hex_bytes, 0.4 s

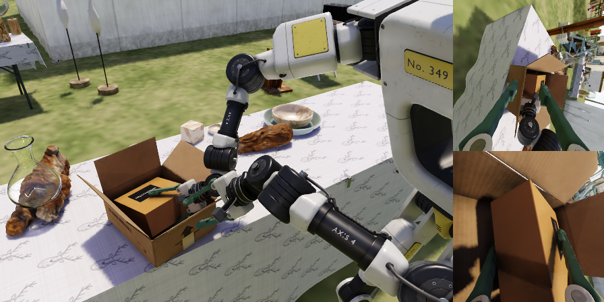R -231 774 884, -81 57 14, -45 -76 46, 124. L -83 578 653, -68 66 32, -47 -73 49, 50. Camera 856, -1 52 86, 100 1 0

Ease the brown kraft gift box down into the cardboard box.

7E67A78268647F78310007FF801800800800800980
